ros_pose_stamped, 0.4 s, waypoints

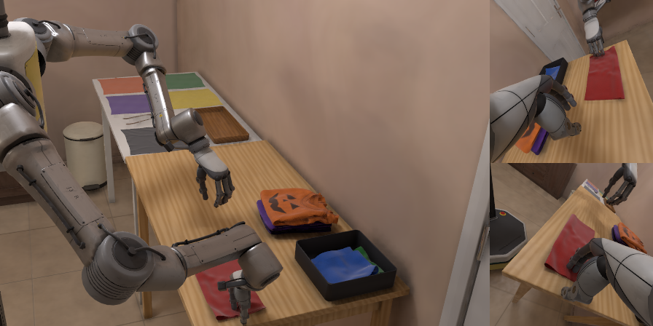R 567 -274 798, 0 -4 -100, 0 100 -4, 39, tips 14 23 134, 25 78 136, 7 78 135, -11 79 132. L 564 97 910, 0 0 -100, -62 78 0, 35, tips 14 -25 134, 25 -76 135, 6 -76 135, -11 -77 131. Base. Camera 289 -1330 1747, 23 87 -44, 97 -23 4
right_pose: {position: {x: 0.5669, y: -0.2738, z: 0.7984}, orientation: {x: 0.001, y: -1.000, z: 0.019, w: 0.000}}
right_gripper: {position: 0.0393}
right_thumb: {thumb_x: 0.0140, thumb_y: 0.0230, thumb_z: 0.1341}
right_index: {index_x: 0.0248, index_y: 0.0785, index_z: 0.1355}
right_middle: {middle_x: 0.0070, middle_y: 0.0784, middle_z: 0.1354}
right_ring: {ring_x: -0.0112, ring_y: 0.0793, ring_z: 0.1317}
left_pose: {position: {x: 0.5638, y: 0.0967, z: 0.9096}, orientation: {x: 0.330, y: -0.944, z: 0.001, w: 0.001}}
left_gripper: {position: 0.0349}
left_thumb: {thumb_x: 0.0144, thumb_y: -0.0251, thumb_z: 0.1341}
left_index: {index_x: 0.0251, index_y: -0.0759, index_z: 0.1354}
left_middle: {middle_x: 0.0065, middle_y: -0.0764, middle_z: 0.1352}
left_ring: {ring_x: -0.0113, ring_y: -0.0767, ring_z: 0.1315}
base: {forward: 0.0000, left: 0.0000, turn_left: 0.000}

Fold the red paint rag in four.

right_pose: {position: {x: 0.5681, y: -0.2933, z: 0.7970}, orientation: {x: 0.001, y: -1.000, z: 0.009, w: 0.002}}
right_thumb: {thumb_x: 0.0139, thumb_y: 0.0232, thumb_z: 0.1339}
right_index: {index_x: 0.0247, index_y: 0.0780, index_z: 0.1361}
right_middle: {middle_x: 0.0071, middle_y: 0.0784, middle_z: 0.1355}
right_ring: {ring_x: -0.0112, ring_y: 0.0791, ring_z: 0.1317}
left_pose: {position: {x: 0.5645, y: 0.0975, z: 0.9125}, orientation: {x: 0.329, y: -0.944, z: 0.000, w: 0.001}}
left_gripper: {position: 0.0350}
left_thumb: {thumb_x: 0.0139, thumb_y: -0.0255, thumb_z: 0.1342}
left_index: {index_x: 0.0250, index_y: -0.0756, index_z: 0.1354}
left_middle: {middle_x: 0.0065, middle_y: -0.0765, middle_z: 0.1352}
left_ring: {ring_x: -0.0113, ring_y: -0.0765, ring_z: 0.1314}
base: {forward: -0.0001, left: -0.0001, turn_left: 0.000}
